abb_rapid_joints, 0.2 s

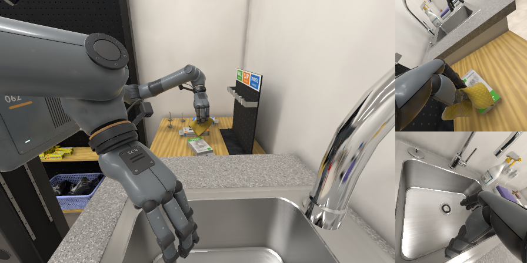R joints 110 89 -105 117 -108 75 -93, 522 -262 192, 0 0 -100, 82 -57 0, 96, tips 17 -13 122, 29 106 123, 6 107 125, -18 107 121. L joints 28 62 -6 92 98 -91 -53, 560 359 138, 0 -1 -100, -29 96 -1, 0, tips 15 -35 124, 24 -52 125, 6 -53 125, -13 -48 121. Torso joints 597. Base. Camera 593 -466 440, -5 92 -40, 100 5 0
T_ROB_R: MoveAbsJ [110.4,89.0,-104.7,117.2,-107.7,74.7,-92.6], vmax, fine, tool0;
T_ROB_R: g_MoveTo 96.0;
T_ROB_R: Set_thumb [16.9,-12.7,121.9];
T_ROB_R: Set_index [29.1,106.0,123.5];
T_ROB_R: Set_middle [5.6,107.0,124.6];
T_ROB_R: Set_ring [-18.0,106.8,121.1];
T_ROB_L: MoveAbsJ [28.4,62.3,-5.7,91.8,97.9,-91.2,-53.1], vmax, fine, tool0;
T_ROB_L: g_MoveTo 0.4;
T_ROB_L: Set_thumb [15.0,-35.4,123.8];
T_ROB_L: Set_index [23.9,-51.6,125.2];
T_ROB_L: Set_middle [5.6,-52.8,125.0];
T_ROB_L: Set_ring [-12.6,-48.1,121.3];
Set_torso [596.5];
Set_base [0.0,0.0,0.0];

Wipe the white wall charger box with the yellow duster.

T_ROB_L: MoveAbsJ [23.4,61.0,-6.0,94.8,96.1,-87.6,-53.9], vmax, fine, tool0;
T_ROB_L: g_MoveTo 0.0;
T_ROB_L: Set_thumb [21.4,-69.7,108.0];
T_ROB_L: Set_index [21.9,-30.8,115.3];
T_ROB_L: Set_middle [5.6,-42.0,119.1];
T_ROB_L: Set_ring [-13.1,-48.0,121.2];
